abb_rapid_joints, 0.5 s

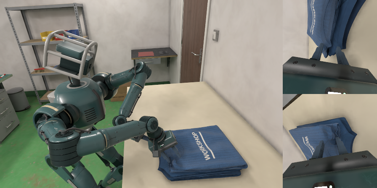R joints 110 34 -111 99 -95 56 -46, 561 -105 883, 45 19 -87, -80 -35 -49, 39. L joints 117 -6 -120 112 -115 94 -129, 449 13 867, 77 33 -54, -50 -21 -84, 42. Torso joints 257. Base. Camera 654 -660 1467, -33 83 -44, 94 35 -6
T_ROB_R: MoveAbsJ [110.5,34.3,-111.3,98.7,-95.1,56.4,-45.7], vmax, fine, tool0;
T_ROB_R: g_MoveTo 39.1;
T_ROB_L: MoveAbsJ [116.8,-5.7,-120.2,112.0,-114.7,93.6,-129.2], vmax, fine, tool0;
T_ROB_L: g_MoveTo 41.7;
Set_torso [257.4];
Set_base [0.0,0.0,0.0];

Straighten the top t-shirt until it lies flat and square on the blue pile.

T_ROB_R: MoveAbsJ [109.4,29.9,-110.0,90.4,-85.5,63.7,-53.0], vmax, fine, tool0;
T_ROB_L: MoveAbsJ [116.7,-5.6,-120.3,111.9,-114.7,93.4,-129.2], vmax, fine, tool0;
T_ROB_L: g_MoveTo 41.5;
Set_base [-0.1,0.3,0.0];
